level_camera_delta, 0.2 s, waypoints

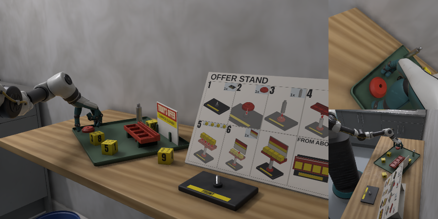R -329 398 1335, 0 100 1, 72 -1 69, 68, tips 15 5 124, 24 88 126, 6 88 125, -10 40 66, -21 39 59. Base. Camera 424, -1 25 97, 100 4 0

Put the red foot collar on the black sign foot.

R501504500499500499499t500500500i500501500m500500500r500500500l500500500 B500500500
